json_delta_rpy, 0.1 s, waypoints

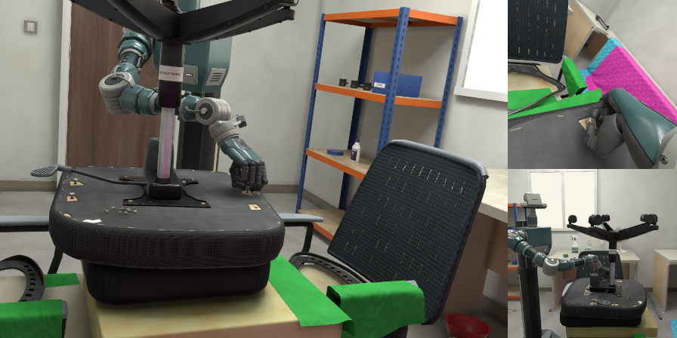R 377 410 820, 2 8 -100, 17 98 9, 5, tips 18 31 106, 19 57 107, 7 45 75, -10 41 66, -22 40 59. Camera 1526 888 1144, -91 -37 -21, -40 91 11

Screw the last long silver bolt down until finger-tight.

{"arm": {"position": {"x": 0.3, "y": 0.3, "z": 0.4}, "rotation": {"roll": 0.0, "pitch": 0.0, "yaw": -0.1}, "grip": 0.03, "thumb": {"thumb_x": -9.3, "thumb_y": 1.6, "thumb_z": 0.0}, "index": {"index_x": 8.5, "index_y": -2.8, "index_z": 0.1}, "middle": {"middle_x": 0.0, "middle_y": 0.1, "middle_z": -0.9}, "ring": {"ring_x": 0.0, "ring_y": 0.0, "ring_z": -0.8}, "little": {"little_x": 0.1, "little_y": 0.0, "little_z": 0.0}}}
